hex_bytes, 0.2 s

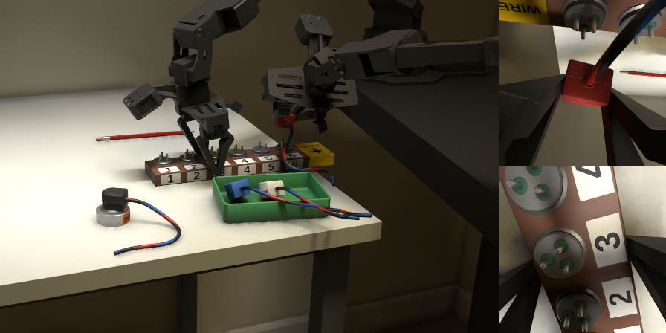R -49 434 1124, 13 99 4, 37 -1 -93, 60. L 68 372 1191, -38 62 69, -92 -17 -35, 27. Camera 451, 1 36 93, 100 -3 0

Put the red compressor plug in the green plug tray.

8107F681180E8238080007F27FE7798108317EAA6D
